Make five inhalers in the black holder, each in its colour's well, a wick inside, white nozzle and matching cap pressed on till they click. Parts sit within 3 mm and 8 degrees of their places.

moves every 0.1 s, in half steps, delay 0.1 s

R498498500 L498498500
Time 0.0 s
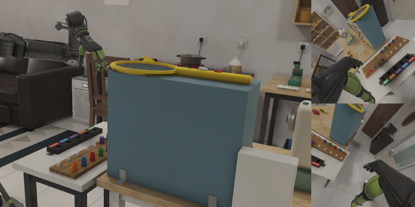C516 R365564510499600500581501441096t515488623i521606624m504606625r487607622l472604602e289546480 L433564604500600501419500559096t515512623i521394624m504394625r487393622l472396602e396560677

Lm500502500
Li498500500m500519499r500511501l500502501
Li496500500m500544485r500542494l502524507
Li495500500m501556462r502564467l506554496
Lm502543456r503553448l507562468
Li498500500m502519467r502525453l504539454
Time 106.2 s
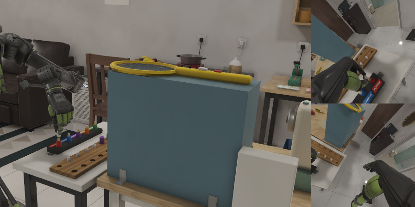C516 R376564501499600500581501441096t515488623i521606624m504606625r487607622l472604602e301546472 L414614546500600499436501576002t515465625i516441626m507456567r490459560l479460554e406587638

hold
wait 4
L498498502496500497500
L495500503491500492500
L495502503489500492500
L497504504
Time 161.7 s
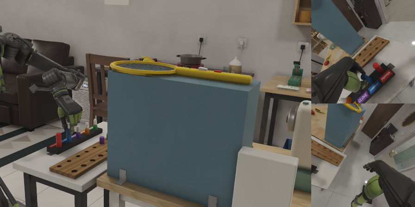C516 R376564501499600500581501441096t515488623i521606624m504606625r487607622l472604602e301546472 L421619558503600497422504563004t514466624i516439625m507455563r490457556l478459551e404587649

Lt505473488l501499499
L497510504t504479492i503522491
L497504504t502493498i501508498l501500500
L497498504t500501500i500499500l500501501
L498498502t500503500i501497500
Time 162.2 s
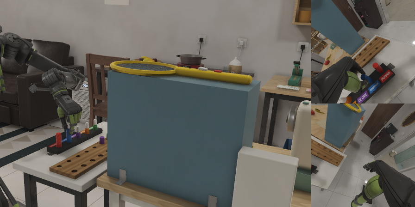C516 R376564501499600500581501441096t515488623i521606624m504606625r487607622l472604602e301546472 L420619558503600498422504562006t514467624i515438625m507455563r490457556l478458551e404587649

L498496502t500500499i501499500
L498480502t500501500i500498500
L504460503t500508500i499493500m500501503r500501502l500500502
L530458504t501509501i499492500m500501506r500504504l501501504
L560468506t501507501i499495500m500500507r500501505l501501503
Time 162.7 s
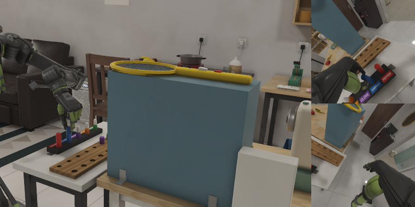C516 R376564501499600500581501441096t515488623i521606624m504606625r487607622l472604602e301546472 L422614558503600498422503562013t514472624i516432625m507456564r490458557l478459552e406584649

L582488506m500500506r500501503l501502504
L596506509m500500506r500500502
L592520508m500500502r500499504l501501503
L578526507m500500502r500499504
L556528505m500500502l500500502
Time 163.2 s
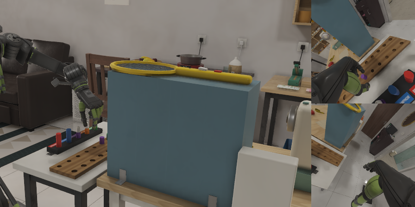C516 R376564501499600500581501441096t515488623i521606624m504606625r487607622l472604602e301546472 L445615561502600498422503562020t515477624i515429625m507456572r490459563l479461558e407581649

L538524504r500500502
L520518502r500501501l500500501
L506510501
L500504500r500501501
hold
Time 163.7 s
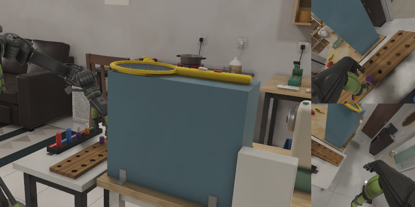C516 R376564501499600500581501441096t515488623i521606624m504606625r487607622l472604602e301546472 L453620562503600498422504562020t515477625i515429625m507457574r490459566l479461559e407582649

hold
hold
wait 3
L498514502500502500500t500497500i500503500e500498502
L496530501t501493499i501507499m500500498r500500498l500499499
L498528502t500498500i500502500m499500500r500500499l501500500
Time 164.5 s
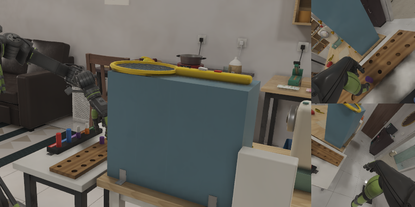C516 R376564501499600500581501441096t515488623i521606624m504606625r487607622l472604602e301546472 L453622562503600498422503563018t515476624i515430626m507457574r490460566l479461559e406583649

L498518500t500494499i500506499m500500499r500500499l500500499
L498506500t500499500i500501500m500500501r500500501l500500501
Lt500495499i500506499m500500498r500500499l500500499
L498498500t500502501i500498501m500500501r500500501l500500501
Lt500497501i500503501
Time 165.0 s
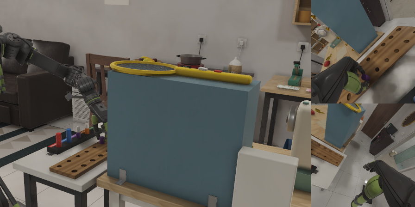C516 R376564501499600500581501441096t515488623i521606624m504606625r487607622l472604602e301546472 L453626562503600498422504563009t515470624i516436625m506457573r490460565l478461559e406584649

hold
Lt500495500i500506500
Li501507500
Lt500494498i501506498m500500499r500500499l501500499
Lt500491497i501508497m500500497r500500497l501500497
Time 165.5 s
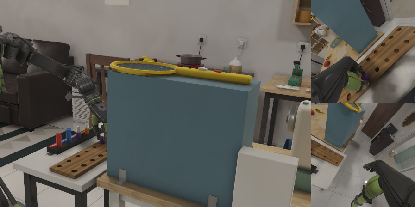C516 R376564501499600500581501441096t515488623i521606624m504606625r487607622l472604602e301546472 L453626561503600498422504563007t515469625i515438626m507457574r490460566l478461560e406584649

L498496502t501491497
L498486502t501489498i501509498m500500497r500500497
L496472501t501490498m500500497r500500497l501500497
L480456506m500500497
L462446515i502510497m500500497r500500497
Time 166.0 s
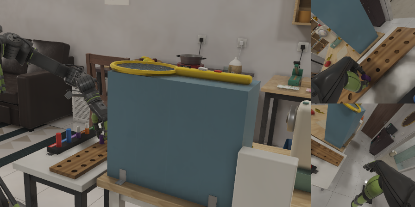C516 R376564501499600500581501441096t515488623i521606624m504606625r487607622l472604602e301546472 L452623562503600498422504563006t515468625i515438626m507456570r490460562l479461556e406582650

L442442523m500500497r500499497l500499498
L427444530
L422454531i501510497m500500497
L427466528
L441484521m500499498r499499499l500499499
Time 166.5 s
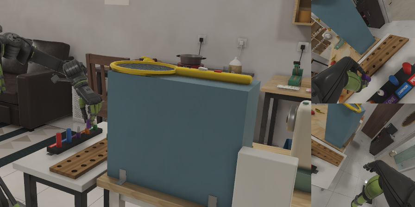C516 R376564501499600500581501441096t515488623i521606624m504606625r487607622l472604602e301546472 L435609568504600497422504563006t515468625i516439626m507456566r491459559l479460553e405579659

L456500514
L476508507
L491508504
L496504501
hold
